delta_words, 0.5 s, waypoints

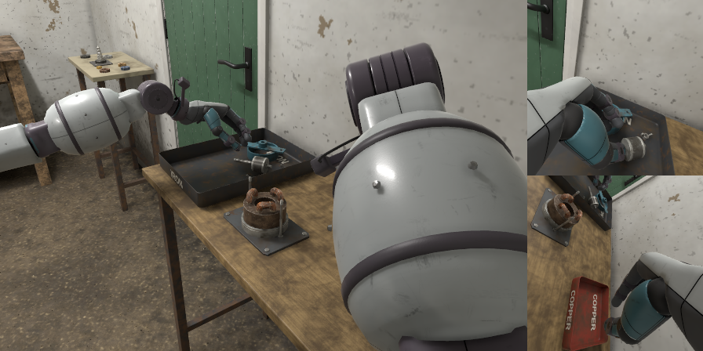R 216 323 521, 50 86 3, -7 0 100, 10, tips 21 36 153, 23 79 155, 9 55 93. L -64 448 1025, 67 67 -32, -43 -1 -90, 28, tips 21 -36 153, 34 -81 154, 8 -88 156. Camera 532, 0 48 88, 100 -1 0

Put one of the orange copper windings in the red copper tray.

R left 1 near 1 open 1t500500500i500500500m500500500 L left 3 up 94 near 64 tipnear 3 tipright 6 close 3t500500500i500500500m501507498
